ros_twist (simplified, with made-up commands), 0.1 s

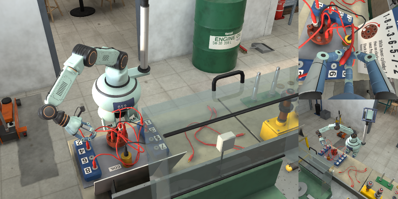R 478 -282 230, 23 72 -65, 95 -30 0, 6, tips 0 -16 146, 5 6 142, -6 6 141. Base. Camera 1617 -423 1280, -74 29 -60, 38 92 -3

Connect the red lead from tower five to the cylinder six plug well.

twist: {linear: {x: -0.008, y: -0.061, z: -0.147}, angular: {x: 0.79, y: -0.33, z: -0.50}}
gripper: {position: 0.012}
thumb: {thumb_x: 0.000, thumb_y: 0.000, thumb_z: 0.000}
index: {index_x: 0.000, index_y: 0.000, index_z: 0.000}
middle: {middle_x: 0.000, middle_y: 0.000, middle_z: 0.000}
cmd_vel: {linear: {x: 0.000, y: 0.000}, angular: {z: 0.00}}
